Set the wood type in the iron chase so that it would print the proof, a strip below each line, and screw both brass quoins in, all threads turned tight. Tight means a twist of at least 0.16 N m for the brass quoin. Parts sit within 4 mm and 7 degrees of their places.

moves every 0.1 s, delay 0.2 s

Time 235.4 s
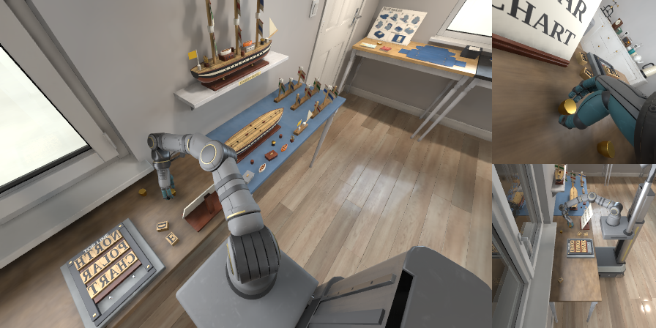C549 R424666357500600500506500400037t513514604i520564605m505564605e482597342 E452550

Rt500504500m500495500
Rt500498500i500496500m500495500
Rt500502500i500499500m500499500
Rt501511497i499496499m500497498
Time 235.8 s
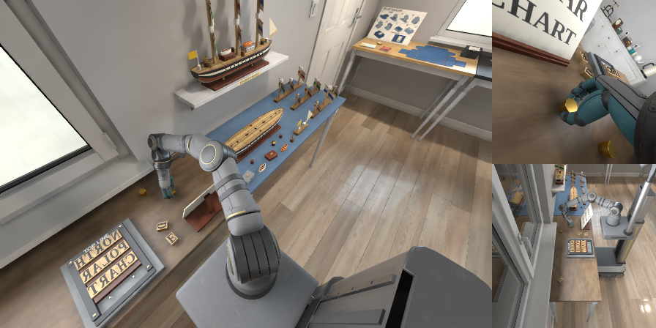C549 R424666357500600500506500400024t513521604i520558605m505558605e482597342 E452550

R500500500t502520494i499493498m500495497
Rt502520494i499492498m500492497
Ri499490497m500491497
hold
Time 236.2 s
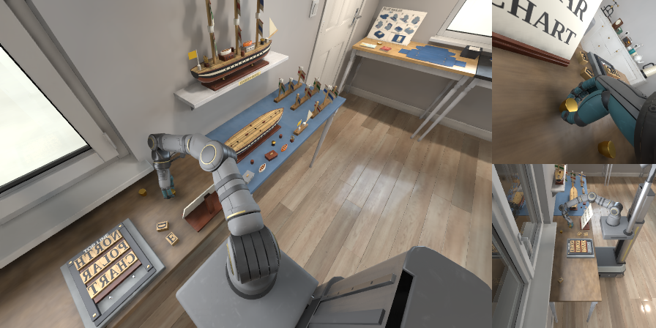C549 R424666357500600500506500400021t513523604i520557605m505557604e482597342 E452550

Rt501512497i499493498m500494498
R500498500
R500491500
R500481499
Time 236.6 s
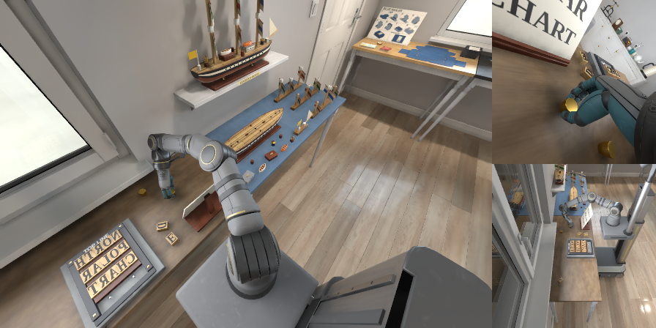C549 R424666357500600500506500400021t513523604i520556605m506556605e482597342 E452550

R500470493500498500500
R499464483500494500500e506480497
R496467465500488500500t502515496i499492498m499494498
R494474447500483500500t502517495i499491498m499493498
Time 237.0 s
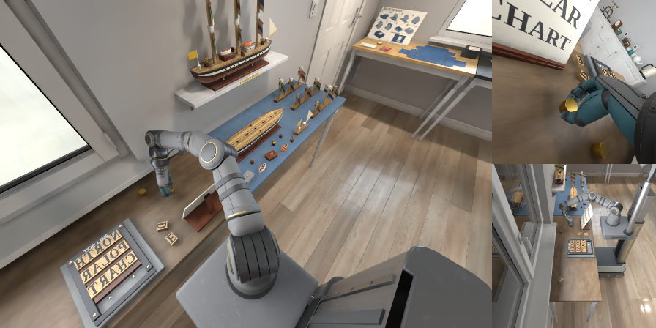C549 R424660356500600500507500400021t513522604i520556605m506556605e483594342 E452550

R491484428499477500500t502519494i499490497m499492497
R490492416499473499500i498490497
R489497409499471499500t502519494i498489497m500491497
R490499407500470500500
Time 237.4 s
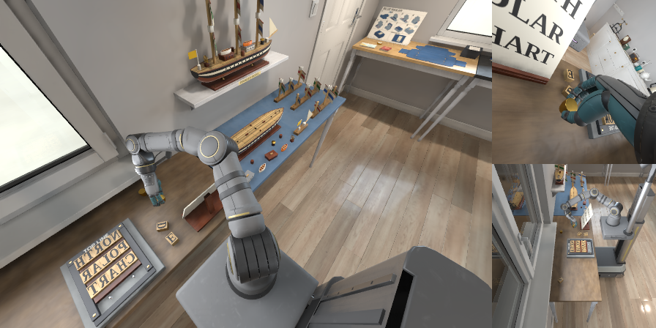C549 R421652338499600500527500404020t513523604i521556605m505556605e484586340 E452550

R490499406500470500500
R490499407499470500500
R490499414499472500500e461505474
R491499424499475500500
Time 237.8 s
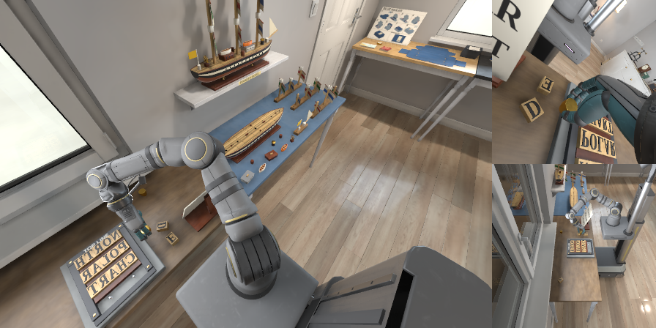C549 R418652307500600501558500418020t513523604i520556605m505556605e476582334 E452550

R494499442500481500500t502518494i498490497m500492497
R496499460499488500500
R498499479499494501500
hold
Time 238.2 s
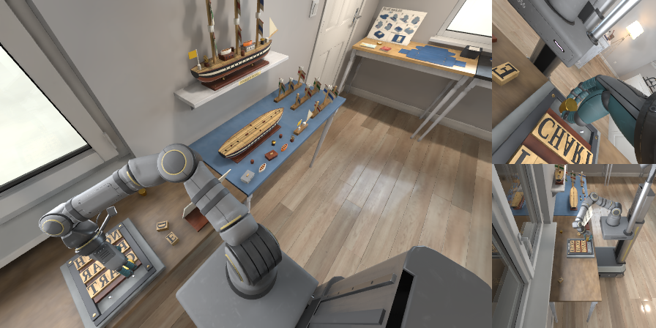C549 R415651283501600501578500437020t513523604i520556605m505556605e464583325 E452550

hold
R501499500500500500500
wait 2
R500500501
hold
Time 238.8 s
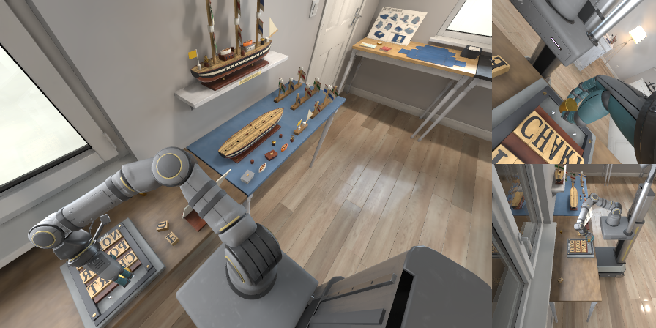C549 R415651279500600500580500440020t513523604i520556605m505556605e461583323 E452550

hold
hold
R501506501
R501514502
R501518502
